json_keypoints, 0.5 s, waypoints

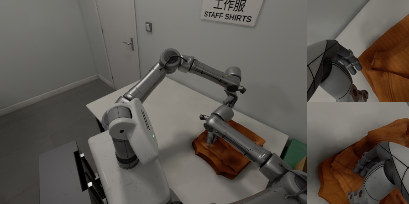R 530 25 71, -37 -21 -91, 79 45 -43, 40, tips 14 22 134, 25 79 136, 7 78 135, -12 80 131. L 718 101 172, -42 1 -91, -91 1 42, 44, tips 14 -21 134, 24 -81 135, 6 -81 135, -11 -81 131. Base. Camera -4 -257 792, 40 67 -63, 85 -53 -2
{"right": {"points": [574.5, 50.8, 179.7, 506.5, 11.8, 83.9, 553.8, 38.9, 58.3], "thumb": [13.9, 22.2, 134.2], "index": [24.7, 78.8, 135.8], "middle": [6.6, 78.4, 135.1], "ring": [-11.5, 79.9, 131.2]}, "left": {"points": [769.3, 100.0, 281.1, 689.5, 100.9, 185.9, 747.2, 100.3, 158.9], "thumb": [13.7, -20.9, 133.8], "index": [24.2, -80.9, 134.9], "middle": [6.1, -80.7, 135.2], "ring": [-11.3, -81.2, 131.5]}, "base": [0.0, 0.0, 0.000]}

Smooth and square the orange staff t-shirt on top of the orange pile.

{"right": {"points": [571.0, 50.1, 178.4, 501.7, 12.7, 82.8, 550.4, 39.1, 56.8], "thumb": [14.1, 21.4, 134.1], "index": [24.7, 78.6, 135.3], "middle": [6.6, 79.1, 135.2]}, "left": {"points": [769.7, 100.1, 280.6, 689.6, 101.1, 185.6, 747.8, 100.5, 158.3], "thumb": [13.4, -21.0, 133.8], "index": [24.3, -80.8, 135.0], "middle": [6.0, -80.5, 135.2], "ring": [-11.4, -82.1, 130.9]}, "base": [0.1, 0.0, 0.000]}
